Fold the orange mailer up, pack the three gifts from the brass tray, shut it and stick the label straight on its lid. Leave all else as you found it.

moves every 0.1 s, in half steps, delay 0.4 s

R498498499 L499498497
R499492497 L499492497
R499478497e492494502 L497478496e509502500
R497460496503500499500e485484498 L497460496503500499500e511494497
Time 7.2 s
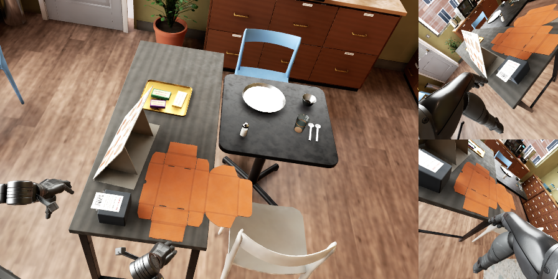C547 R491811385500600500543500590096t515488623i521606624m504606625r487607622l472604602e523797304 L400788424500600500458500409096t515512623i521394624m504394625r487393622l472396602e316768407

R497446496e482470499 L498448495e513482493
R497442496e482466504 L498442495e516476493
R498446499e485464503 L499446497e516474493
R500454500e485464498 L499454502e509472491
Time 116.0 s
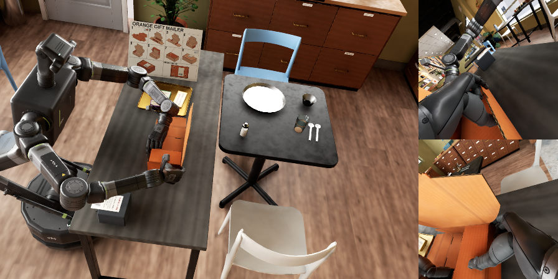C547 R500828508492546589593536489064t529490623i515594625m506543574r490541566l479539560e411785433 L472832531493594468536532587046t515496625i515413625m506457573r490461564l478461559e441801627

Rt490508501i501494501m500500499r500500499l500501499 L503484470524502477500t500491500i498505500e511446451
Rt493511501i501490501m500500497r500500497l500500497 L506490478512504484500t500490500i498505500
Rt493509501i501491501m500500497l501500497 L505494482502506488500t501495499i499506498
Ri500493501m500500497r500500497l501500497 L507498488497506494500t501484496i501520494m500500497r500500498l501499498
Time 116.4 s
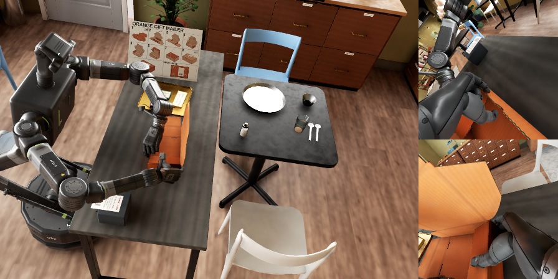C547 R499829509495548587594531489059t522496624i514597626m506543574r490541566l479539560e410785433 L471826523512599501541494591024t515482625i516429626m506457574r490459566l478461559e448782613

Rt491505501i500496501m500500497r500500497l501500497 L508498491495506497500t502475491i503528489r500500497
Rt491503501i500497501m500500497 L510498494496506500500t502479493i503524491m500500497l501499497
Rt490501500i500498500r500501498l500501499 L509498496495506502500t503487496i502517494m500500497r500500497
Rm500501500r500501500 L508498498492506502500t503494499i499510496m500500497r500500497l500500498
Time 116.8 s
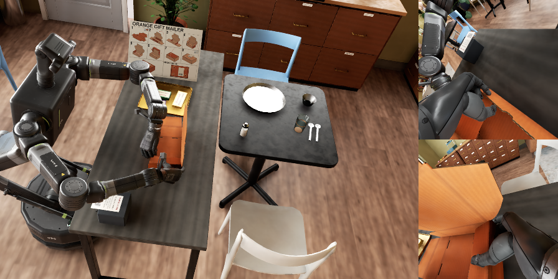C547 R499830509495549587595530488056t525498625i515595626m506543571r490540563l479539557e411784433 L471825519520598505545486588010t515472624i517437625m506457574r490459566l478461559e449779608

Rt490504501i500496501m500500501l500501501 L508500498488508505500t503498500i498504498m500500497l500500498
Rt490503501l500500501 L509502496484508507500t503501501i498505499m500500497r500500497l500500498
Rt490502500i499496501 L507502495483508509500t504503501i499503500m500500497l500499498
Rt490503500i499494501m500500501r500500501 L508504493481508510500t503504501i499500501m500500497r500499497l500499498
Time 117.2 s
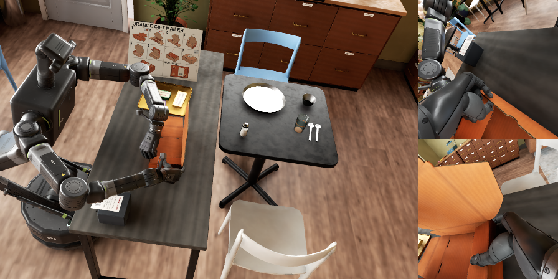C547 R499830509495549587595530488058t525497625i516597625m506544568r490541561l479540555e411784433 L472825517518598501550490586000t512463621i519445623m506456569r490459562l479460556e449781606

Rt490508501i499490502m500500499r499500500 L509506491483508509500t503504501i499497501m500499499r499499499l500499499
Rt490507501m500501498r499500498l500501498 L508506491482510511500t502504501i499497501m500500501r499499501l500500501
Rt491504501i500493501 L505508491481512513500t500503501i499497501m500500503r500500502l500501502
Ri500494501m500500499l500500499 L505508491481514514500t499502501i499497501m500500504r500500503l501501503
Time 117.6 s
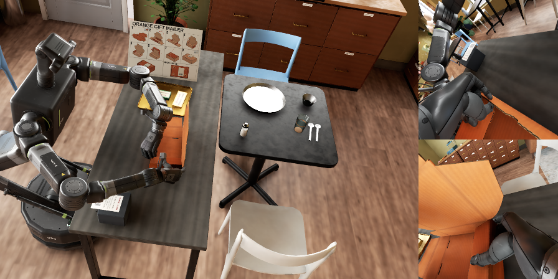C547 R499830509495549587595530488058t525497625i516598625m506543569r490541561l479540556e411784433 L472826516510599489557503582000t514467623i517447623m506456566r490459559l479459553e448786607

L502508492480516516500t499502501m500500504r500501503l501501503
L499504490484514512500m500500503
L496502491492510507500m500500502r500500502l500500502
L497498494i499499500m500500502r500500502
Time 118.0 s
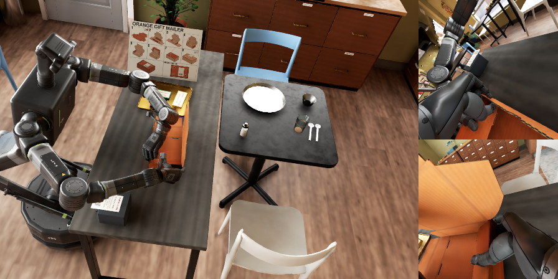C547 R499830509496549587595530488059t524497625i516597625m506544567r490541560l478541554e411784433 L472827513500597477563518576006t516471624i517443625m506456568r490459560l478460555e448792604

Ri499494501
Lt500500499l500501501
Ri499493501 Lm500500501r500500501
hold
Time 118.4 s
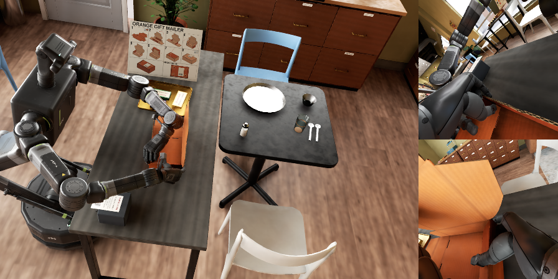C547 R499830509495549587595530488059t524497625i516597625m506544567r490541560l478540554e410784433 L472828511492595470567527569009t515473625i516441625m506456571r490459563l479460557e447794599

hold
L495500484505486496500
Ri499495501 L490500469511472492500i500498500m500500501l501500501e503484511
Rt492504500 L492498470514470492500t499502501i500493501r500500501
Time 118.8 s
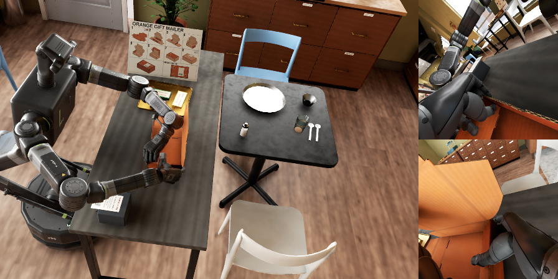C547 R499830509495549587595530488058t524497625i516597625m506544567r490541560l478540554e410784433 L472828511492595470567527569010t516473624i516441625m507456572r490460565l478461558e447794599

Rm500500501r500500501 L497498480513476493500t499504500i500489500m500500501
Rt493503500i499497500l501500501 L502500488511472497500i499489500
Rt493501500i499498500m500500502 L504500489509464500500t498503500i499493500
Ri499499500r500500501l501500501 L511500492510454503500
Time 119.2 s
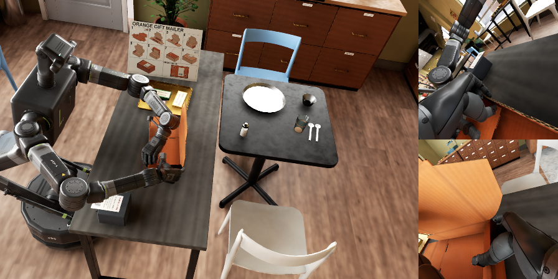C547 R499830509495549587595530488057t522498625i516596626m506544567r490541560l478540554e410784433 L471828507500597476557520580012t516475624i516438625m507456573r490460565l479461559e447792601

Rt493500500m500500503r500500502l500500502 L517502494511446504500t497501500
Ri499500500l500499502 L520502497511442504500e504460509
Rt493500500m500500504r500500502 L517502498510444506500t497499500m499500501
L512504500506464506500t498498500
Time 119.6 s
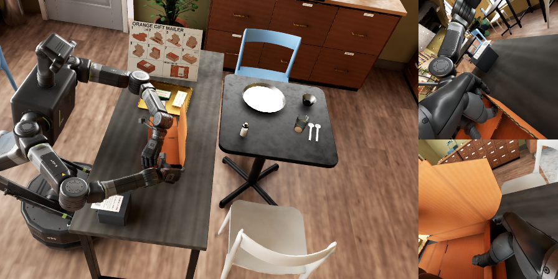C547 R499830510495550587595530488057t522498625i516595625m506544568r490541561l479540555e410784433 L472828504505599485535513593022t516479624i515428625m507456574r490460566l479461559e448788603

Rr500499501l501500501 Lm499500502
Rr500500501 L501504503500496500500t499497500
Rm500500504 Lm500500503
Rr500500501l500500501 Lt499496499
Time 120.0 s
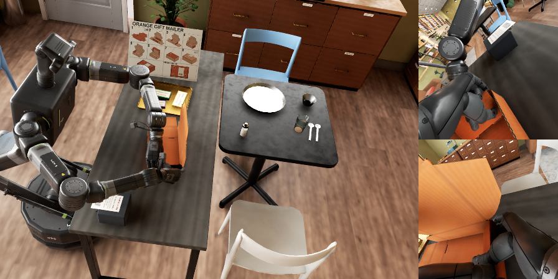C547 R499830509495550587595530488058t522497625i516596625m506543569r490541563l478539557e410784433 L475828504506600493501507600023t515481625i515428626m506456573r490460566l479461559e449781604

L501504503t500497499i500503500m500500502
R494506503t493500500 L503504504501500507500t500498500i500506500m500499501
R494498503i500499500 L503506506498498512500t501499500
R495492504 L502506508494498510500i500506500
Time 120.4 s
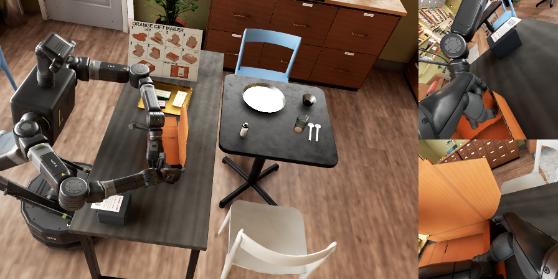C547 R499830509495550587595530488058t522497625i515597625m506543569r490541564l479539558e410784433 L475828504506600493497507600023t514480625i515428626m506457574r490460566l479461559e449780604

R495486504t493501500i499498501 L502508508493498505500i500506500
R496486503i499497501m500500501l500500499 L502508508493500505500i500506500
R498486499r500500499 L501510510493500505500t500498499i500502499
R500480488t497503500i500492501m500500498r500500498l501500498 L501512510494500503500t500491498i501509497m500500498r500500499l499500499
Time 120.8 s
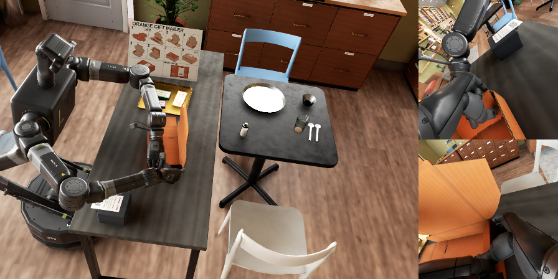C547 R499830509495550587594531488057t521498625i516597625m506543571r490540565l479539559e410784433 L475828504502600491496509600021t515480625i515433626m506456574r490460566l480461559e449782605

R503472470t498507500i501488501m500500497r500500497l501501497 L502512508495498504500t500489498i502510497m500500497r500500497l500500498
R505468434i501489501r500500497 L503510506495498504500i502512497l500500498
R504468403497498496500i500493501m500500497r500500497l501501498e471500474 L503508506495500504500t500491499i502511497m500500497r500500497l500500497
R489466405487486486500t500498499i500496500m500500497r500500497l500500498 L501510507494500503500t500491499i501512497m500500497r500500497
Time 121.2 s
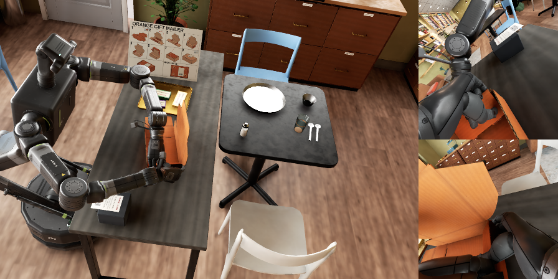C547 R499828509495549587595530489053t516502626i515597625m506543572r490540564l478539558e410784432 L475828504503599485497515599018t516479624i515435626m506456574r490460565l480461559e448784607

R478464425478474474500t498498499i500498500r500501498l500501498 L501512507492500502500t502490498i501512496m500500497l500499498
R471466458470466467500t499490499i500508499m500500506r500500504l500500503 L501516507490500501500t504488497i501512496m500500497r500500497l500499498
R468472480468462464500m500500506l500500504 L500522509487500502500t505486497i502513496m500500497r500499498
R473478492474468472500m500500506 L500526509490500501500t505485497i502514496m500500497r500499498l500499498
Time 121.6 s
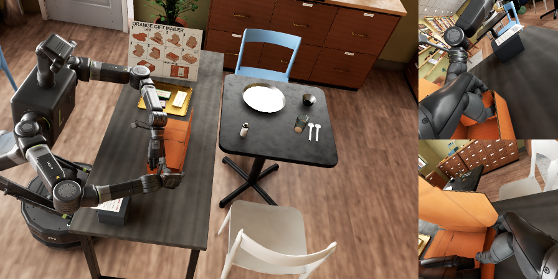C547 R499823495494550586595528490044t517507626i515589626m506543568r490540561l479540555e406784429 L476829504502598482497518598011t513474623i517440625m506456571r490460562l479461556e448786608

R501500503502502501500r500500502 L499498502500500500500i502515495m500500497r500499498
Rr500500502l500500501 Lt503485496i502516494l500499498
Rm500500501 Lm500500498r499499498
hold
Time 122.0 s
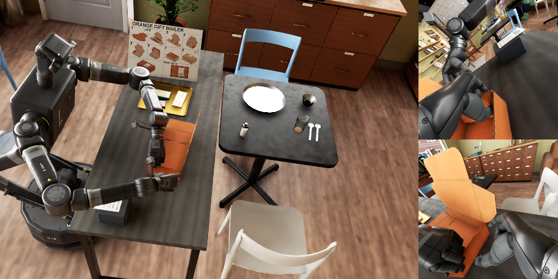C547 R493817486489569571599505510056t515499625i515595626m506543572r490540564l479540557e400782424 L476829504501596473496527596009t513472623i516441625m506455567r490459559l479460554e447790611

R496494503l500499501 Lm500500498l500499499
L498500503t503486496i502513495r500499499
R486490497488486489500 L499512506497500501500t503494499i501506498
R470478492473466471500l501500501 L500530509492500502500t503495499i501505499r500499499
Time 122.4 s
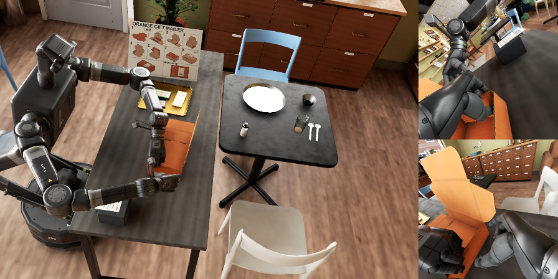C547 R494818486490566574599508507058t515497625i515596625m506543574r490540566l478540558e400783424 L476829503501597475496525597008t513471624i516442625m506455564r490458557l478459552e447790611

R460470489464458462500 L499538511490500501500t502494499i501506498
R462472490464458462500 L498544512490500501500t502492498i501509497
R466476490469462465500e480486487 L498544512494500503500t502491498i501511496
R468478491472464468500 L498544512495500504500t502490497i502513495
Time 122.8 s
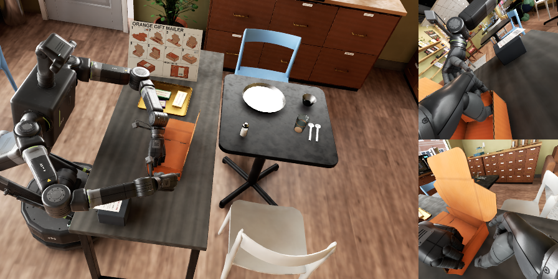C547 R491816485489574567599499517058t515497625i515596625m506543574r490540566l478539559e399782423 L476830504501596472496528596008t514471624i516442625m506454563r490457556l478458551e447792612

R473480494478472474500 L498544512498502503500t502491497i503514494
R481486496485482482500 L496542511499502502500t501492497i503515494
R491492500491490491500
Lt501495498
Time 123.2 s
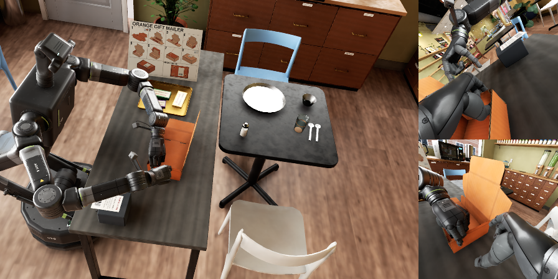C547 R483812482495589544587482546058t515497625i515596625m506543574r490540566l479539560e394779420 L476830504502593463496537593002t515465622i516442625m506453562r490457556l478458551e445797615

hold
hold
hold
R499496502
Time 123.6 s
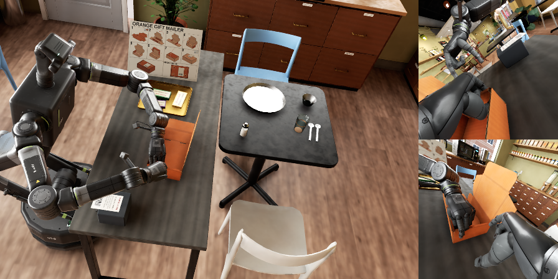C547 R481810481499593537581479555058t515497625i515596625m506543574r490540566l479539560e392779419 L476831504503592460497540592000t516462621i517442625m506453562r490457556l478458551e445799616

R496496503
hold
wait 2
L497524510t501497499i501510496m500501501
L497512510t500499500i500502499m500500501
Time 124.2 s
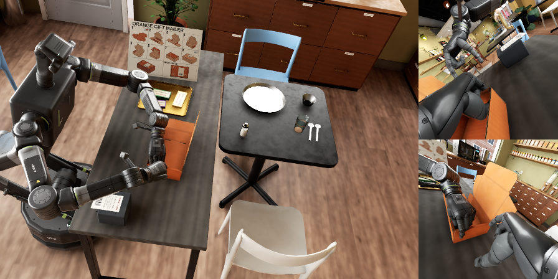C547 R481810481499593537581479555058t515497625i515596625m506543574r490540566l479539560e392779419 L476831504503592460497540592000t516462621i517442625m506453562r490457556l478458551e445799616

L495498509t500501500i500499500e503488502
L496484507t500502500e503478502
L498464503510498503500t500503500i500499500
L498442503518494505500t500503500
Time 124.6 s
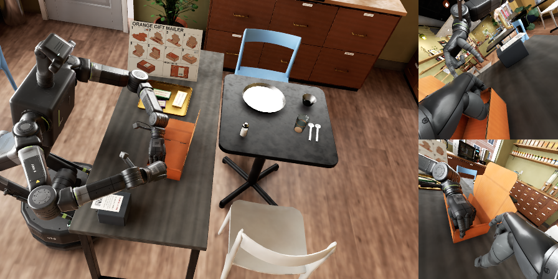C547 R481810481499593537581479555058t515497625i515596625m506543574r490540566l479539560e392779419 L476831504502592462497539592000t516462621i517440625m506453562r490457556l478458551e445798616

L495420520529484509500t500509501i500491500m500500502r500501502l500501501
R498498503498498499500 L496408548534470512500t500517503i499486501m500503505r500502506l501502505
R501500523493492496500 L493422586528454511500m500503508r500501505l500502503
R504502550486484492500 L488454615517444510500t499511502i498492500m500502507r500501503l501502506e474422591
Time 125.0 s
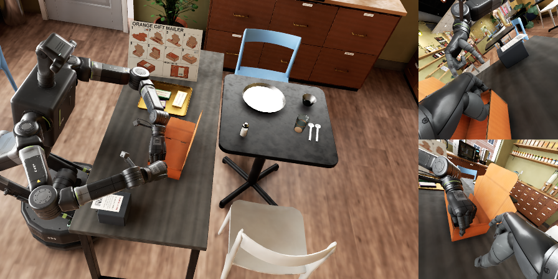C547 R481810481499593537581479555058t515497625i515596625m506543574r490540566l479539560e392778419 L476825505500595468494532595004t516465621i517438625m506453563r490457556l478458551e447790615

R507506589476472486500 L487478630509440509500m500500506r500500502e462448609
R512506614465460480500 L488486631504440509500m500500504r500500502e455462601
R510510625462456478500 L494498625503438511500t500501500i500499500r500500502l500500502e451480596
R512514626462454478500 L499506624501436510500r500500502e449492586
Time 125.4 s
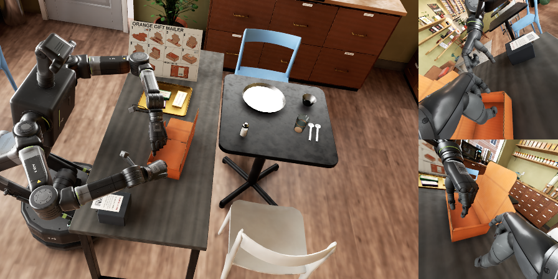C547 R481810485499594533577480560058t515497625i515596625m506543574r490540566l479539560e395778421 L475810521499599487465512593025t515481624i516425626m506456570r490459561l478460555e445770626

R512538614465458480500 L505520618501436510500r500500502l500500501e452502574
R514564597470464481500 L512524610500436509500r500500502e456508562
R514588565480476487500e544522557 L515528600500438509500e462510547
R514598533490488494500 L516532589500442509500r500501501
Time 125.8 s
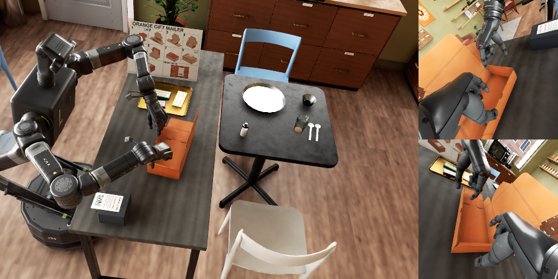C547 R485813509507599508552490585058t515497625i515596625m506543574r490540566l479539560e412774434 L474810548498599488427507568028t515483624i515423625m506456574r490459563l478461559e435765647

R511576509497496496500 L513522567501456507500r500501501
R504554500 L507516541501472503500
R499534497 L502504517502488501500
R497528498
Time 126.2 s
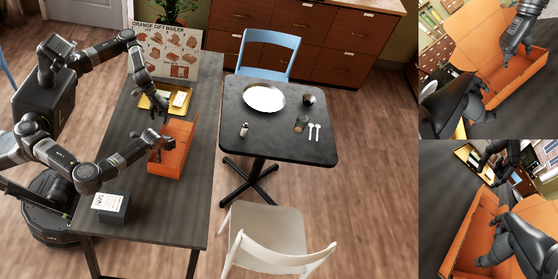C547 R489829523515599494535501594058t515497625i515596625m506543574r490540566l479539560e422778446 L477815570498599486405502530028t515483624i515423625m506456574r490459565l478461559e427767658

R499526497 L498498499
R499528497 L498498499500500500500
R497530496
R498530495
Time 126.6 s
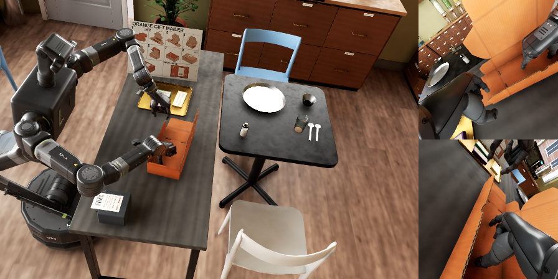C547 R489838523516599494534500594058t515497625i515596625m506543574r490540566l479539560e422782447 L479817576498599486402500518028t515483624i515423625m506456574r490460566l478461559e425768660

Ri501502500
Rt502503501
Ri501503500
hold
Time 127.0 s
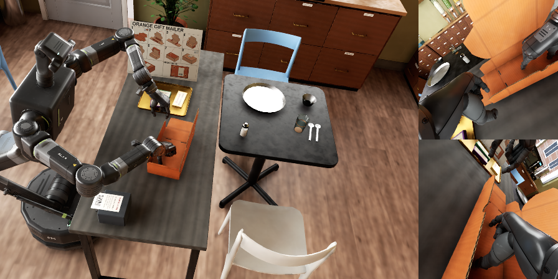C547 R489838524518598495535499594059t514495624i514595625m506543574r490540566l479539560e422784447 L478817576498599486402500518028t515483624i515423625m506456574r490460566l478461559e425768660

L504500497
Rt503504500i502504499 L505500496
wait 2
Ri502504500
Rt503505501i502504499
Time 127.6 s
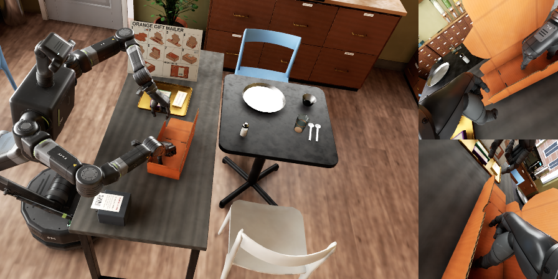C547 R489838524517598495534499594058t514496624i514595626m506543574r490540566l479539560e422784447 L478817575498599486402500518028t515483624i515423625m506456574r490460566l478461559e425768660

Lt500501500i500498500
Ri501504499 Lt500507501i500491501
Lt500517501i500481501
Lt500522500i500477499
Rt503505502 Lt500523498i500481497
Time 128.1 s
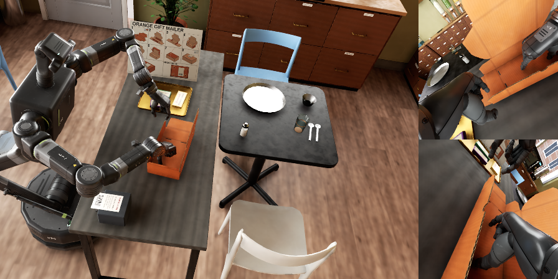C547 R489838524517598495535499594059t515496624i515596625m506543574r490540566l479539560e422784447 L478817575498599486402500518028t515483624i515423625m506456574r490460566l478461559e425768660

hold
Rt503506502i501503500
hold
Rt503507501
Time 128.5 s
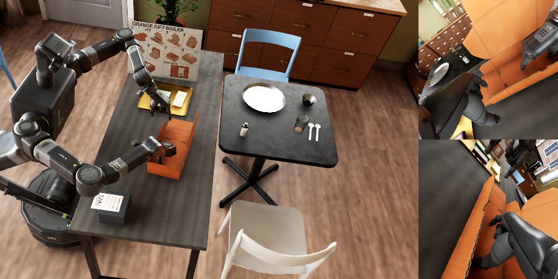C547 R489838524517598494535499594059t515496624i515596625m506543574r490540566l479539560e422784447 L478817575498599486402500518057t515501625i515402626m506456574r490460566l478461559e425768660

Ri501501500
hold
hold
Rt503507501i501500500
hold
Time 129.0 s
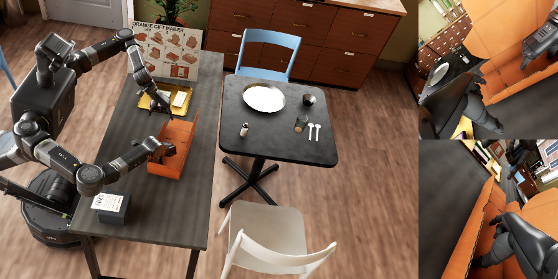C547 R489838524517598494535500594060t515496624i515598625m506543574r490540566l479539560e423784447 L479817575498599486402500518072t515512623i515395624m506456574r490460566l478461559e425768660

Ri500499500
Rt503508501
hold
Ri501498501
hold
Rt504509501i501497501
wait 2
Ri501496500
Rt504510501
Rt504510502
Rt504511502i501495501
hold
Ri501494502
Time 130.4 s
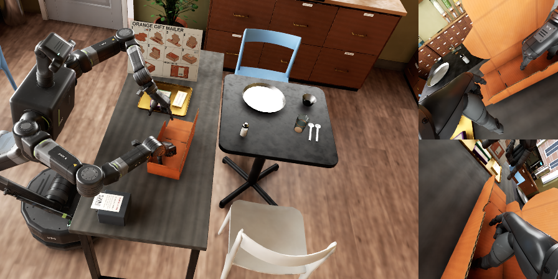C547 R490839524517598494534500594060t515496624i515598625m506543574r490540566l479539560e423784447 L479817575498599486402500518072t515512623i515395624m506456574r490460566l478461559e425768660

Rt504512502
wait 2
Ri500493501
Rt504513501
hold
Ri501492501
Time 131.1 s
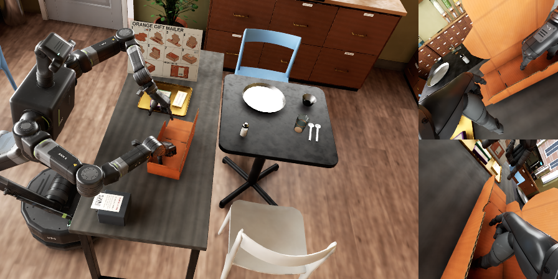C547 R489839524517598494534500594060t515496624i515598625m506543574r490540566l479539560e423784447 L479817575498599486402500518072t515512623i515395624m506456574r490460566l478461559e425768660

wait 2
Rt505514502i501491502
hold
R498528495t505515502
R500520496500502504500i501490502
R501512494501504507500
R503502495502504508500
R504496493502504508500
R505496480502504508500t502508501e498494499
R503496465502502508500t500503500i500497500
R500496459t499498500i500499500
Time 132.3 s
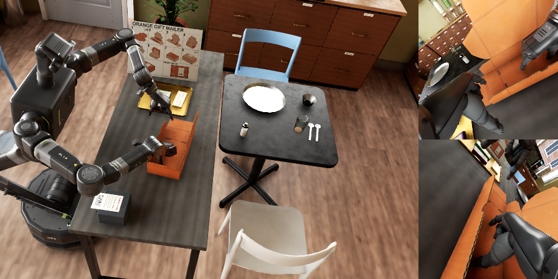C547 R490838524515599494535500594057t516498625i516597625m506543574r490540566l479539560e423784448 L479817575497599486402500518072t515512623i515395624m506456574r490460566l478461559e425768660

R497498464t497490499i500505499
R495498472t496489499i499507499
R495498476t497491499i499507499
R495498481t498495499
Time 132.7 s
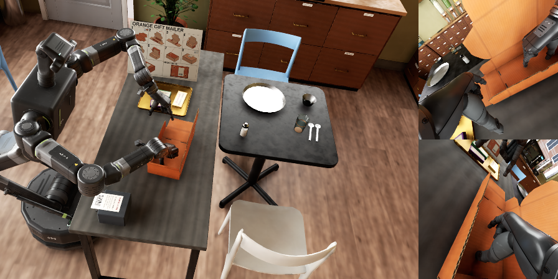C547 R491838520509599495537501593042t519509626i516589627m506543574r490540566l479539560e422783447 L479817575498599486402500518072t515512623i515395624m506456574r490460566l478461559e425768660

R494498485t499497499
R493498508503496504500
R493498528504492509500
R492502535504494514500
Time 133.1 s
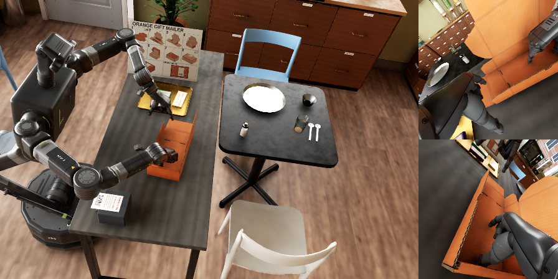C547 R490837513509600496537501593056t515499625i515596626m506543574r490540566l479539560e419784443 L479817575497599486402500518072t515512623i515395624m506456574r490460566l478461559e425768660

R493508524505498516500
R496512511506500515500
R498516503506500510500
R498522499502500508500t501501500
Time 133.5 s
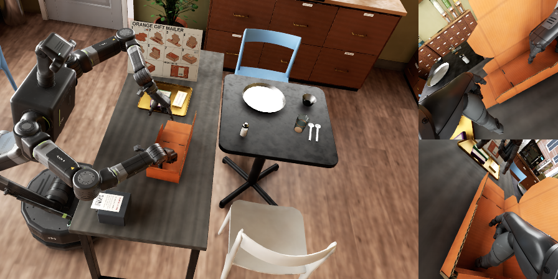C547 R489837516505600498533500594058t514497624i515596626m506543574r490540566l479539560e421785446 L479817575497599486402500518072t515512623i515395624m506456574r490460566l478461559e425768660

R498526499500500509500
R497528498501498507500i501501499
Rt501502501
Rt501503501i501502499
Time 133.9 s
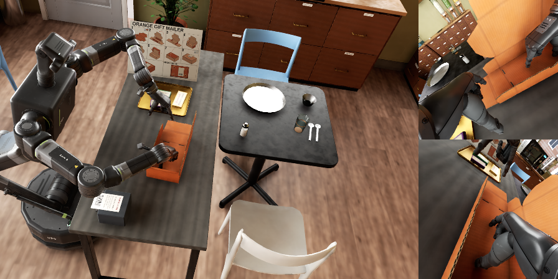C547 R489838519496600502533499594059t514496624i514596626m506543574r490540566l479539560e423787449 L479817575498599486402500518072t515512623i515395624m506456574r490460566l478461559e425768660

Rt501504501i501503500
Ri501503500
Rt501505501
Rt501505501i501503500
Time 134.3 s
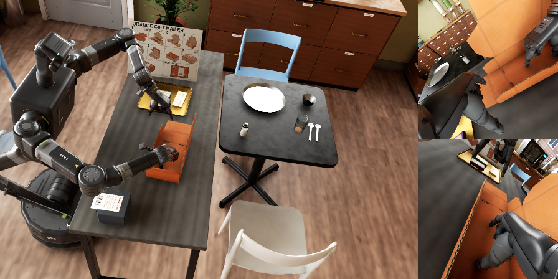C547 R489839519493600503533499594060t515494624i515595625m506543574r490540566l479539560e424787450 L479818575497599486402500518072t515512623i515395624m506456574r490460566l478461559e425768660

hold
Rt501506501i502504500
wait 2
R495528497499500502500t501507502
Ri500502500
hold
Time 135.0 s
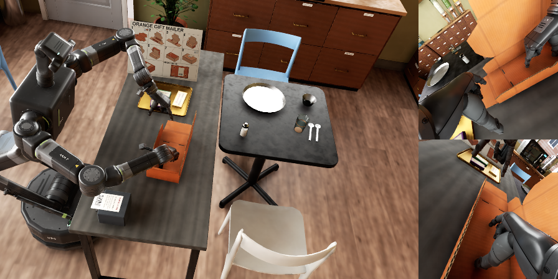C547 R489839519493600503533500594060t515495624i516597625m506543574r490540566l479539560e424787450 L479818575498599486402500518072t515512623i515395624m506456574r490460566l478461559e425768660

Rt501507501
Ri500501499
Rt501507501
Rt501508501i499501499
hold
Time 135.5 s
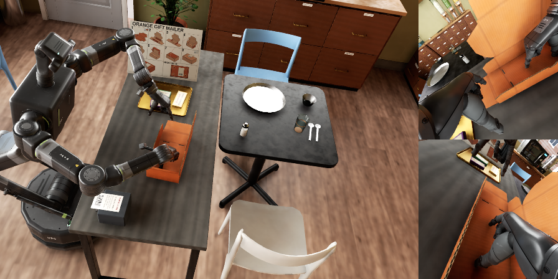C547 R489839519493600503533500594059t515496625i516597626m506543574r490540566l479539560e424787450 L479817575498599486402500518072t515512623i515395624m506456574r490460566l478461559e425768660

hold
Ri499500500
R495528497500500504500t502509501 L502504497t500492502i500510502
R497528498503500511500i499499500 L507516492t500486501i500515501
R498528499506500517500t502509500 L515536486t500485500i500516496
R498528499507500520500 L524560477t500488496i500512491
